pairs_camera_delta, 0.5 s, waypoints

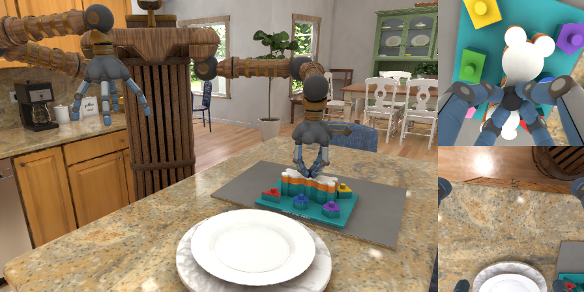R -346 -106 983, 2 95 31, 98 -9 19, 195, tips 0 -110 179, 109 0 179, 0 109 179, -109 0 179. L 314 83 1051, 3 95 31, 47 26 -84, 23, tips 0 22 178, 19 -7 178, -6 -20 178, -22 5 178. Base. Camera 543, -3 -95 -31

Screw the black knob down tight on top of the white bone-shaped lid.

R: position x=+0 y=+0 z=+0 rotation rx=+0.1 ry=+0.0 rz=+0.0 middle middle_x=+0 middle_y=+0 middle_z=+0 ring ring_x=+0 ring_y=+0 ring_z=+0 | L: position x=-1 y=+0 z=-3 rotation rx=+0.1 ry=+6.4 rz=+2.1 grip=-15 thumb thumb_x=+0 thumb_y=-10 thumb_z=-5 index index_x=-14 index_y=+8 index_z=-8 middle middle_x=+6 middle_y=+14 middle_z=-8 ring ring_x=+12 ring_y=-7 ring_z=-6 | base forward=+0 left=+0 turn_left=+0.0
